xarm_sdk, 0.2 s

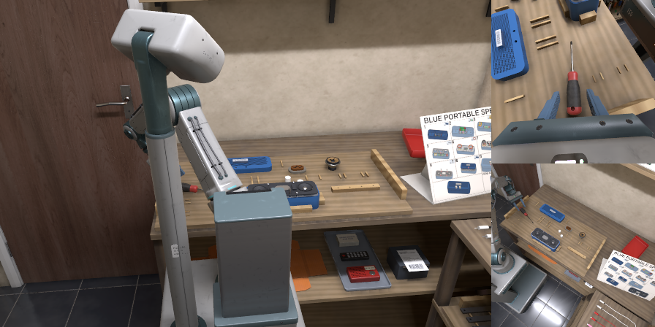R 515 193 76, -15 -54 -83, -96 27 -1, 52. Base. Camera -734 58 820, 87 -7 -49, -10 -99 -2
arm.set_servo_cartesian([515.4, 193.3, 76.4, -179.6, -34.2, -106.1])
arm.set_gripper_position(402)
base.move(0.0, 0.0, 0.0)

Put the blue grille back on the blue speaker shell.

arm.set_servo_cartesian([531.8, 164.4, 89.7, -179.9, -30.3, -104.5])
arm.set_gripper_position(463)
